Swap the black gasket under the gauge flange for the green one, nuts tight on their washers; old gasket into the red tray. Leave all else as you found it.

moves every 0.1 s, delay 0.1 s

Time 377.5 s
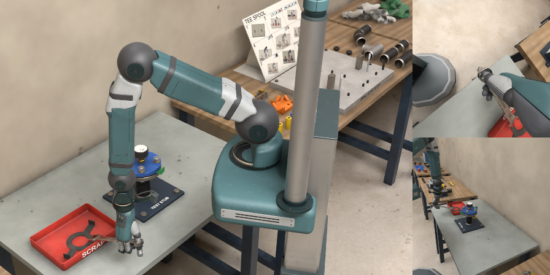C534 R451812590531580552459560431000t565595580i523570600m505573606e460666584

Rt500501500m500504501
hold
R500499500
R499495502
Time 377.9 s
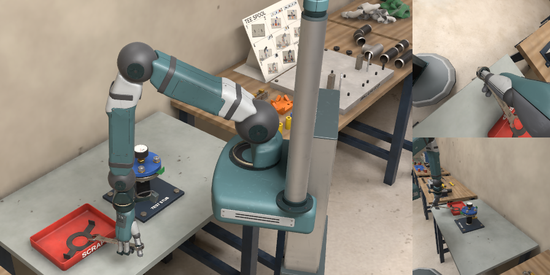C534 R451812590531580552459560431000t565596580i523581605m505584611e460666584

R498491504t502499500
R497489505t500499500
R498489504i501499500
R498493502
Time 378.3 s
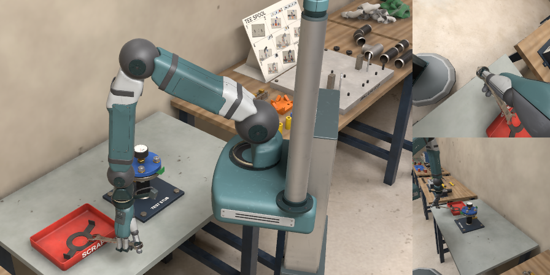C534 R450809591531580552459560431000t565596580i523581605m505584611e461663585

hold
R500499500
hold
Ri499500500m499499500
Rt502500499
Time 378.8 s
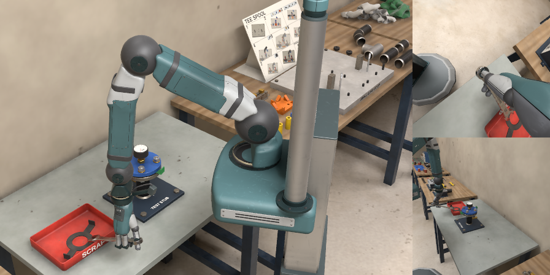C534 R450807592531580552459560431000t563596580i524580605m505585611e462662586

R500501500
R502506499
R504511498t502499500
R505515497t501499500
R505516497
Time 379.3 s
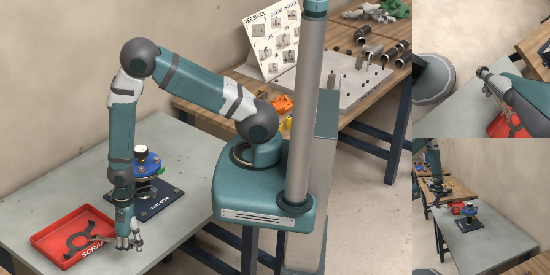C534 R451810591531580552459560431000t565596579i523580605m504584611e461664585

R505517497
R504517498
R503517499i501500500
R502517499
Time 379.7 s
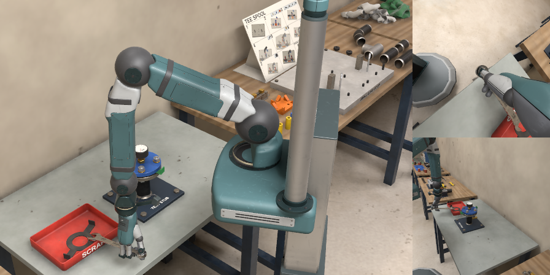C534 R453816590531580552459560431000t565595579i523580605m504584611e458670585

R501517500
R501515500
R501510500i500501500
hold
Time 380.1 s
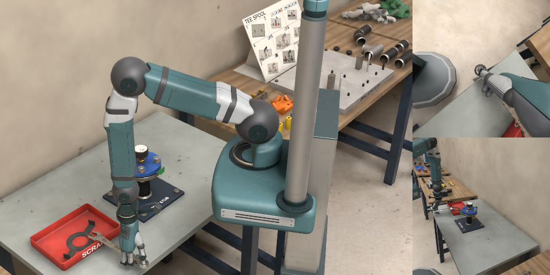C534 R453823590531580552459560431000t565595580i524580605m504584611e455676585

hold
Rt500501500i499500500
hold
Ri499499500
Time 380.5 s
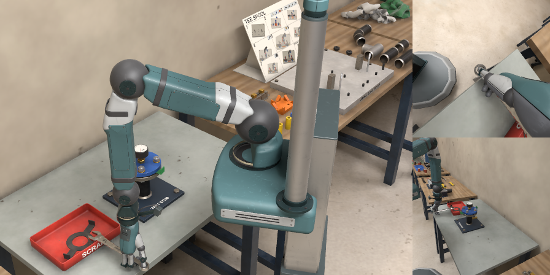C534 R453824590531580552459560431000t565595580i523581605m504584611e454677584

hold
Rt501499500i500499500
Rt499500500
Rm501486492
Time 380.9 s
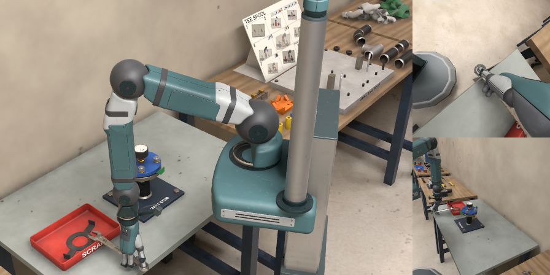C534 R453824590531580552459560431000t565596580i523581605m504584611e454677584

hold
Rm500486492
Ri500497498m500492493
Ri500493495m500497497
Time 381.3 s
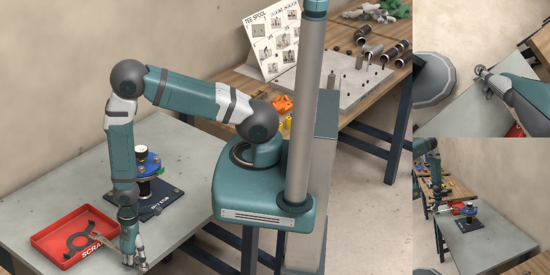C534 R453824590531580552459560431000t564596580i523581605m505570603e454677584

Ri500492495m500496496
Ri500492496m500495495
Ri500492495m500494494
Ri500491494m500494493
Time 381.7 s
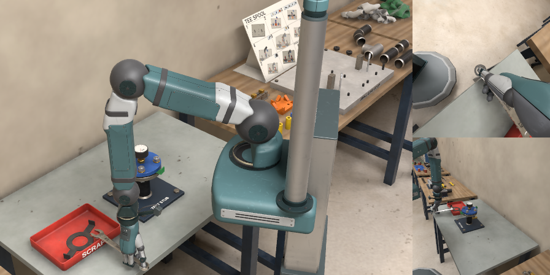C534 R453824590531580552459560431000t564596580i523573600m505565598e454677584

Ri500492495m500495494
Ri500495496
Rt500500499i500496497m500497496
hold
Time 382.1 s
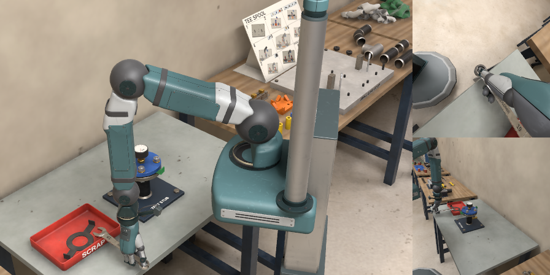C534 R453824590531580552459560431000t564595581i523565594m505558591e454677584

Ri500498499
Ri500499499
R500496500
R500489500
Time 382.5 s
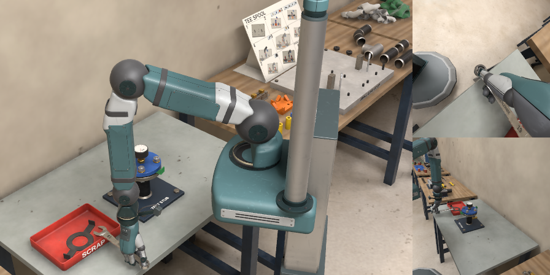C534 R453824590531580552459560431000t565594580i523564593m505557589e454677584

R501477500
R501463501
R504452504500499500500
R509444510500498500500
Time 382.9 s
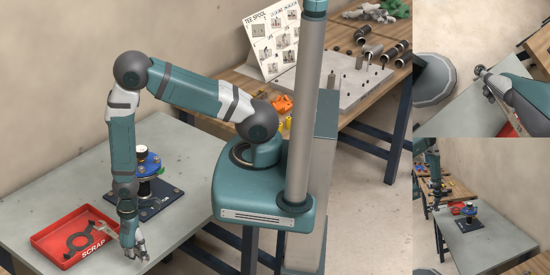C534 R453816590531580552459560431000t565594580i523564593m505557589e458669584

R517446518500497500500
R528458531500496500500m500499500
R538474541500495500500
R543487546500496500500
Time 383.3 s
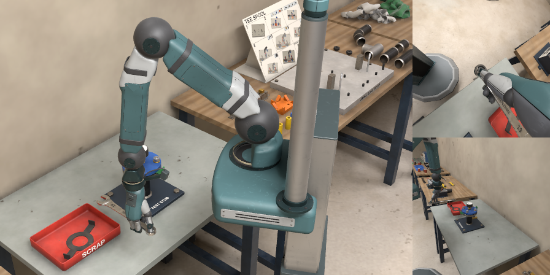C534 R460795597528580553462560430000t565594580i523564593m505557589e472650590

R544494548m500500499
R544497548
R544498549500501500500
R544498549500502500500
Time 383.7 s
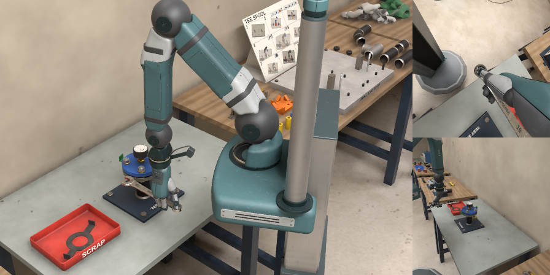C534 R478792617526580554465560428000t565595580i523564593m505557590e481645606

R543497548500503500500
R540496544500503500500
R534496537500503500500
R524496528
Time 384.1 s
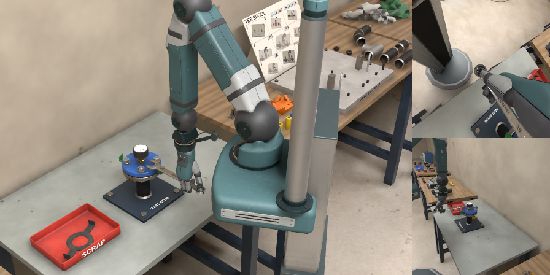C534 R496790635528580553463560429000t565595580i523564593m505557590e495643623

R515496518
R507498509501501500500
hold
hold
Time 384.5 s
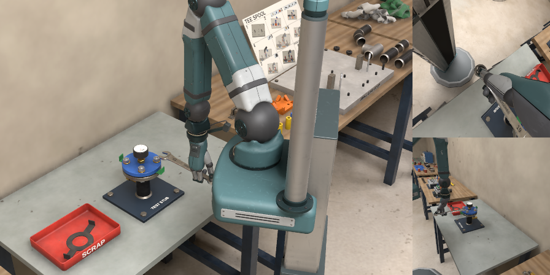C534 R503789644529580552461560430000t565595580i523564593m505557590e503642628

hold
hold
R498507499500501500500
R495513499
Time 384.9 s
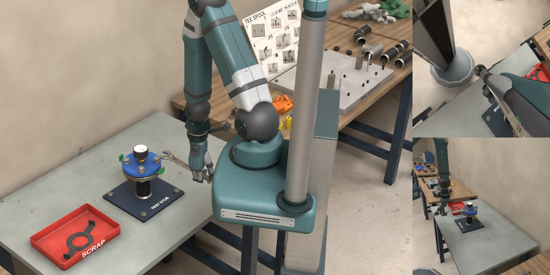C534 R503789644530580552461560430000t565595580i523564593m505557590e503643628

R491515502500501500500
R488511505
R488506505500501501500
R489502505
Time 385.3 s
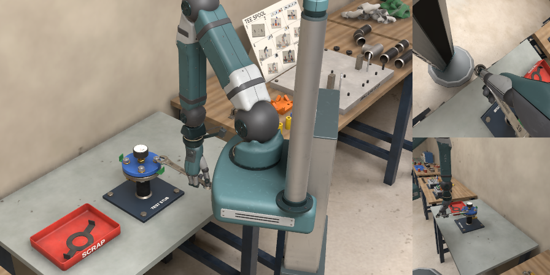C534 R499795645530580552460560431000t565594580i523564593m505557590e498648632

R490500504t499501500
R490499504
R494499503
hold
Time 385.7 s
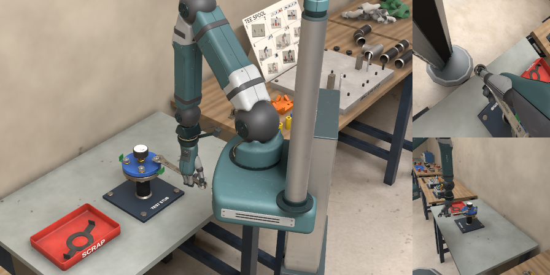C534 R496795646531580552460560431000t566595580i523564593m505557590e496649631

hold
hold
R498500500500501501500
R497500498500503501500
R496499496500504501500
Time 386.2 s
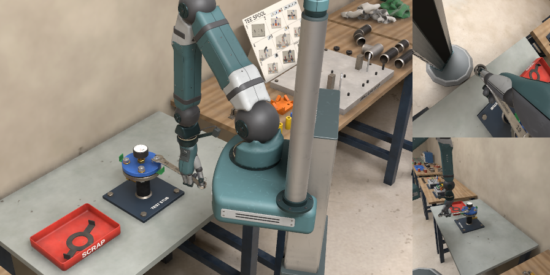C534 R495795646531580552459560431000t566595580i523564593m505557590e496649631

R495499495500505500500
R495499495500505500500
R494499494500505500500
R494499493500506501500
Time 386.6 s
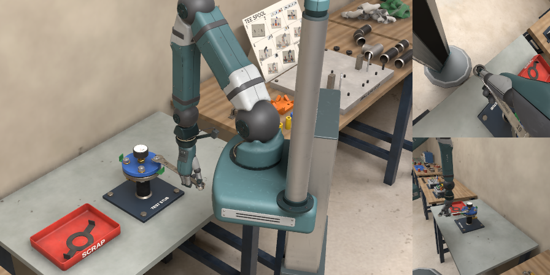C534 R495795645534580550455560434000t567593581i523563593m505556590e495649630

R493499492500506501500m500500499
R492498491500506500500i500500499
R491498491500506500500
R492498491500506500500m500500499
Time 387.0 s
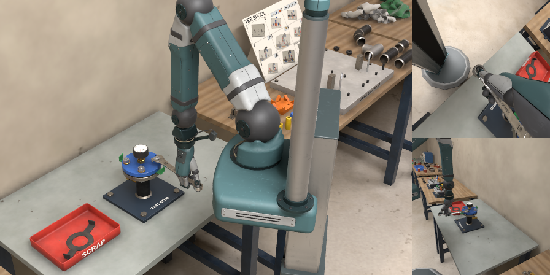C534 R494795643537580547451560437000t567592582i523562593m505555589e493649629

R492498492500506501500i500500499
R492498492500507500500
R491498491500507500500i500500499m500500499
R489498490501507500500
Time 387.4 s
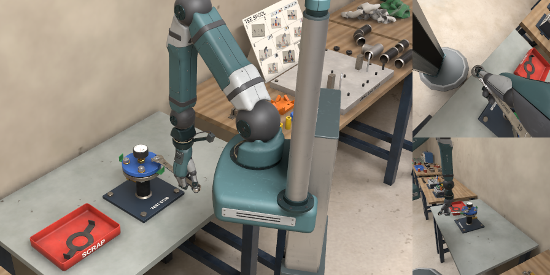C534 R493795641540580545447560440000t569590584i523561593m505554589e492649628

R498499499501499500500i500500498
R498498500i500500498m500500498
hold
hold
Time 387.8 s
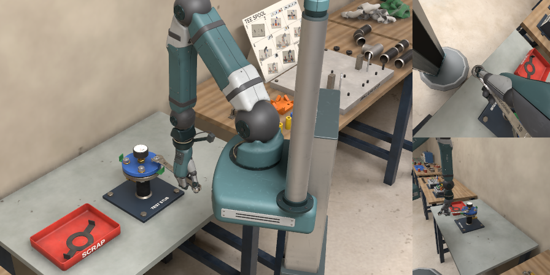C534 R493796642539580546449560439000t568591583i523561593m505553589e492649629

R496498498500502500500
hold
R497498500500501501500
R500497502501498501500
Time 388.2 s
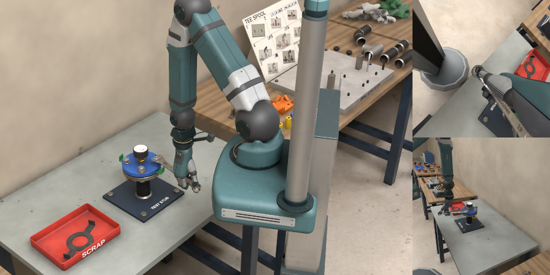C534 R493795642539580546449560439000t568591583i523560593m505553588e492649629

R503497504501495501500
R507497504501493501500
R511498501500494501500
R515499495
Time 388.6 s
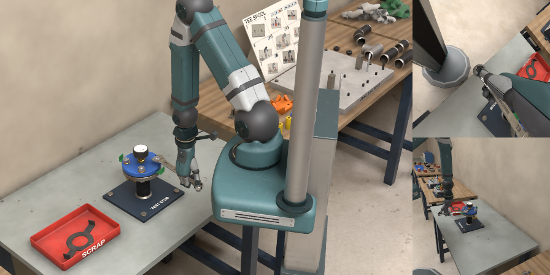C534 R495795643534580550453560435000t567594580i523561592m505554589e494648629

R513499493
R507499495500501500500
hold
hold
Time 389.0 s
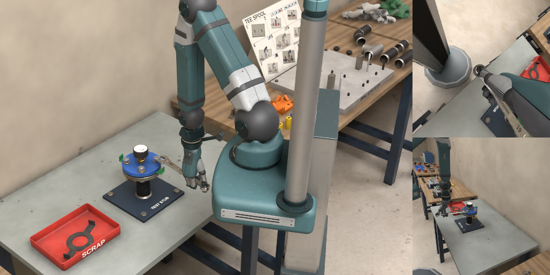C534 R499794642534580550454560435000t567594580i523561592m505554589e496647630

R504496496
R507492494499498500500
R503485500499489500500
R496481510500479500500
